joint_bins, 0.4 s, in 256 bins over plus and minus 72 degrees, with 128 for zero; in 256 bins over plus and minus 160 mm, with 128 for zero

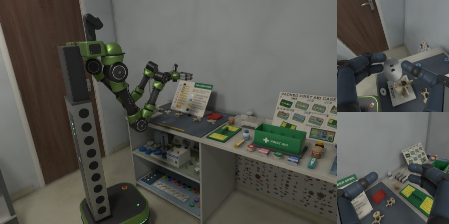R joints -1 11 139 17 -62 88, 630 -247 1228, 91 -42 -8, -42 -90 -7, 54, tips 0 -36 134, 12 35 135, -12 35 135. L joints -20 29 117 -55 -104 131, 551 260 1159, -4 88 -48, 98 -7 -21, 27, tips 0 23 129, 12 -19 129, -12 -23 131. Torso joints 583. Base. Camera -383 -1523 1507, 50 80 -32, 83 -55 -6

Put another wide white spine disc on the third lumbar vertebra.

128 128 128 128 128 128 110 128 128 128 128 128 128 128 128 128 128 126 127 128 129 130 25 128 128 128 128 128 128 128 128 128 128 128 128 128
